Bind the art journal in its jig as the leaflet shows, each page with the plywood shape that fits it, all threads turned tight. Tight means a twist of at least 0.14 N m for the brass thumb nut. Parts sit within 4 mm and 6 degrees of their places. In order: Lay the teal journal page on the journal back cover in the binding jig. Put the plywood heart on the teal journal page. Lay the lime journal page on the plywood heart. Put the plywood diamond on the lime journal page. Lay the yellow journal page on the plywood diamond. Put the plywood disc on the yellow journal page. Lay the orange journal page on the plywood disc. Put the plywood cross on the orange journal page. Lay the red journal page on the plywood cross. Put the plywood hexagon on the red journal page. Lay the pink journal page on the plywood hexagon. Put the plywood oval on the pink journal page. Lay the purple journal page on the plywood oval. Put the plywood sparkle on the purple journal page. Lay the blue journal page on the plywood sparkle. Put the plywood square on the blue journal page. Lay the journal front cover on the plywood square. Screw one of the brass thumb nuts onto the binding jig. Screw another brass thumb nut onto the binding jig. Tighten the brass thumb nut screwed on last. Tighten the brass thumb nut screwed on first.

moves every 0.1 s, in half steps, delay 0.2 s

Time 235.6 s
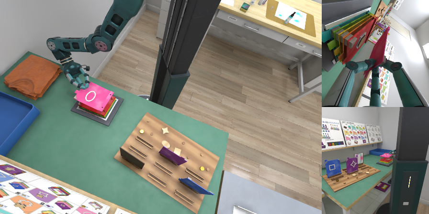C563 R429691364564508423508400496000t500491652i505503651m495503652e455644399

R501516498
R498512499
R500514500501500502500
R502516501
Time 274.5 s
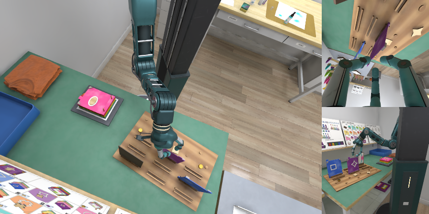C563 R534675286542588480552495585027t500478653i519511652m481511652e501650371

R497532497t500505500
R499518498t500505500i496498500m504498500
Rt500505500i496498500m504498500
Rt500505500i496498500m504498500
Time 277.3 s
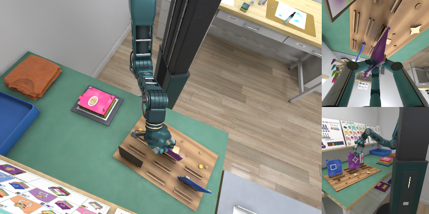C563 R527673289552583479558483580000t500491652i506503651m494503651e497651374

R417502548511522470500m528482474
R411504553511520470500m528482474
R410508554511520470500m528482474
R410510556511522470500m528482474
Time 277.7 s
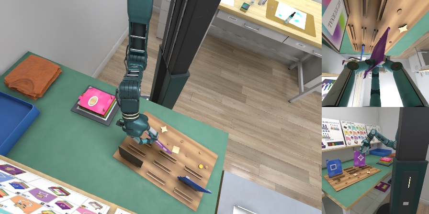C563 R510672299566571476564464568000t500491652i506503651m494503651e492653384

R410512556512522468500m528482474
R408512556511522470500t499529480m528482474
R408512556511522470500t499529480m527482474
R407512558511522470500t499529480m527481475
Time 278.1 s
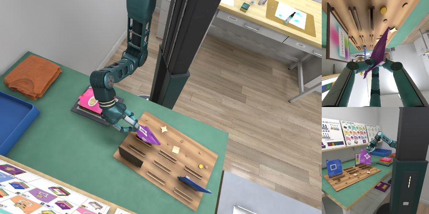C563 R491674310576557469563445555000t500491652i506503651m494503651e492653390

R405512559511522470500t499529480m527481475
R405514559509522469500t499529480m527481475
R407514560509520469500t499529480m527481475
R409514560509520469500t499529480m527481475
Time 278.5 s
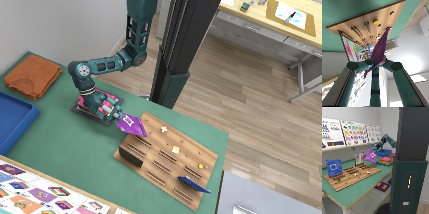C563 R472676322581542459557428541000t500491652i506503651m494503651e488653390

R411516561509522469500t499529480m527481475
R411516561511522470500t499529480m527481475
R413516561511522470500t499529480i473484477m527481475
R414516564511520470500t499529479m527481475
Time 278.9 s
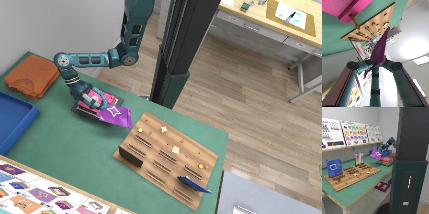C563 R454678335582525448544415528000t500491652i506503651m494503651e478651389

R417516569513520471500t499529479m527481475
R424516571515522471500t499529479m527481475
R436520573516522474500t499529479m526481475
R456530570518522474500t499529480i473484477m526481476
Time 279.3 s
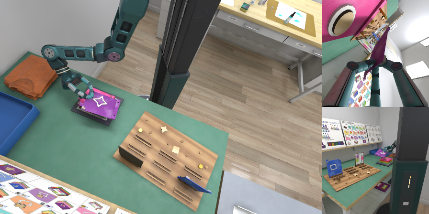C563 R437681349577512437528405515000t500491652i506503651m494503651e463647392

R471538562518522476500t499529480i473484477m526481476
R486538548516518482500t499529480i473484477m526480476
R497532532514512488500t499530479i473484477m526480475
R501522517511506493500t499530479i473484477m526480475
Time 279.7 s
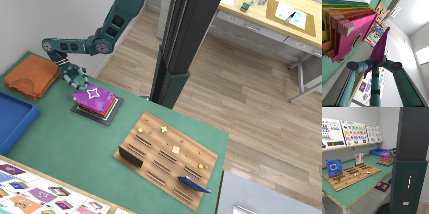C563 R430688361568507427512401501000t500491652i506503651m494503651e455644398

R502512507505504497500t499530479i473484477m526480475
R499504502t499530479i473484477m526480475
Rt499530479i473484477m526480475
Rt499530479m526480475
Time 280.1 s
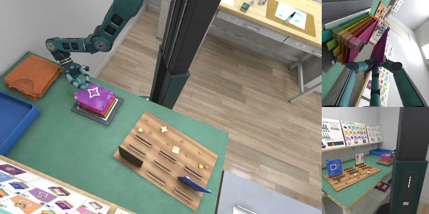C563 R430691364565508425509400496000t500491652i506503651m494503651e454643399

Rt499530479m526480476
Rt499530479m526480476
Rt499530479m526480476
Rt499530479i474484478m526480476
Rt499530479i474484478m526480476
R500502500t499530479i474484478m526480476
R500508500501500498500t499530479i474484478m526480476
R501514498499498496500t499530478i474484478m526480475
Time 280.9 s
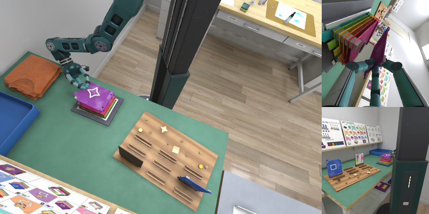C563 R430691364565509425509400496000t500491652i506503651m494503651e454643399

R501514498t499530478i474484478m526480475
R498512499500500500500t499530478i474484478m526480475
R500514500501500502500t499530478m526480476
R500516500t499530478m525480476
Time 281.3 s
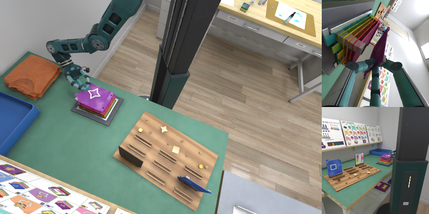C563 R430694363566507425507400497000t500491652i506503651m494503651e451642399

R502510501501500502500t499530478m525480476
Rt499530478m526480476
Rt499530478i474484479m526480476
Rt499530478i474484479m526480476
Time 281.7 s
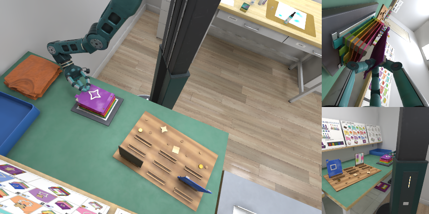C563 R430696364566509425509400496000t500491652i506503651m494503651e451641399

Rt499530478i474485479m526480476
Rt499531478m525480476
R501500498t499531478m525480476
Rt499531478m525479476
R501500498502500501500t499524484i480488485m521485483
R501494498511500503500t500509496i493496496m507494495
R501488498520502508500t500499500i501500500m499500500
R503490497526502516500t500499500
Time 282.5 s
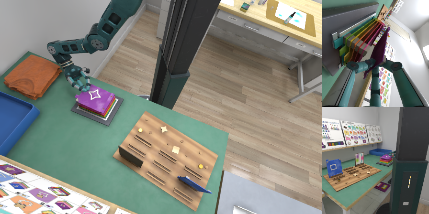C563 R430696363566512426510401493000t500491653i506503651m494503652e453642399

R504496495527502521500t500499499i501501499m499501499
R506500493529500523500t500499499i502501500m499501500
R506502493529500523500t500496499i505503500m495503500
R506502493528500525500t500490499i511506501m490506500
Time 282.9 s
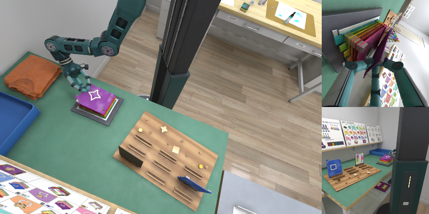C563 R430695363562536430523407473004t500487653i508505651m492505652e464648395

R504502495526500525500
R491500508525500522500t500495500m494504501
R479500523521500519500
R472498529518500516500
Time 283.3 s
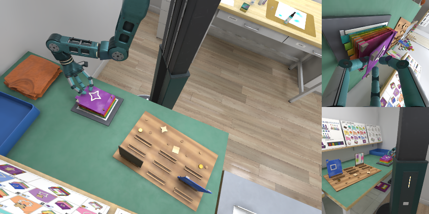C563 R430696363553559439538419456025t500478652i518510652m483510652e472650393

R474498530513498512500t500501500
R483498520508498507500
R491498510505500504500
hold
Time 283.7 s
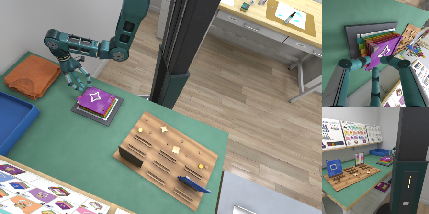C563 R425696368548569446545428448026t500478652i519511652m482510653e471650393

R500500500
hold
hold
hold
R498486487503492505500t500494500i505503500m494503500
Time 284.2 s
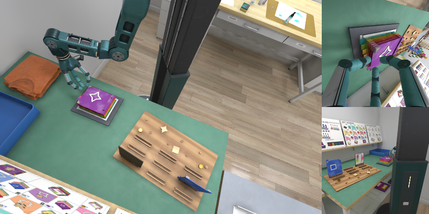C563 R425696369547570446546428447026t500479652i519511652m482510653e471650393

R498472472503482509500t500489500i509505500m490506500
R503464455506472514500
R515466442506468516500
R533472431506468516500
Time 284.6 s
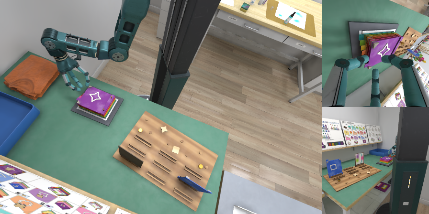C563 R425692364548574454556433451044t500469652i526515652m474515653e471650391

R552480424506468514500
R567486422506466514500
R576492423504466514500
R581496424502468515500
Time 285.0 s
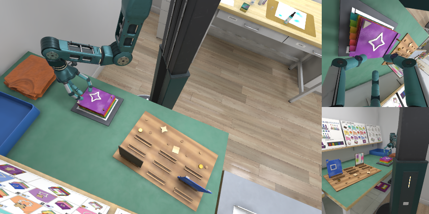C563 R434687349549582469573443463048t500468652i527516652m472516653e476651386

R587496428500468515500
R591498435500468515500
R591502440502468515500
R597506448502468515500
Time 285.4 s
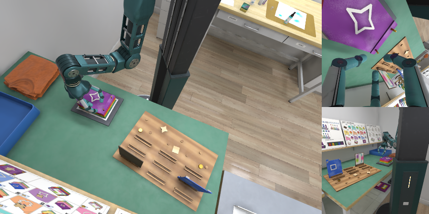C563 R452687335545588482586452481048t500468652i527516652m472516653e485652385

R601510455500468515500
R604516467498468512500
R606518475498468514500
R608520482498468514500
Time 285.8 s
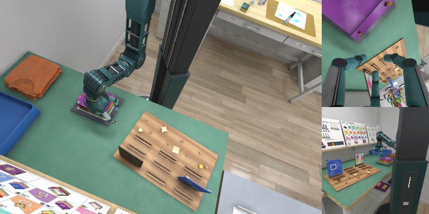C563 R472689325537592493593463502048t500468652i527516652m472516653e491653386

R607520484498466514500
R609522485498466514500
R609520485497468516500
R608520487495468515500
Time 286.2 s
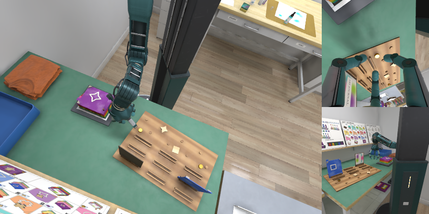C563 R494693322527596500593474525048t500468652i527516652m472516653e494653389

R608520489495466515500
R604522494495466515500
R599524497495468515500
R588526499495468515500
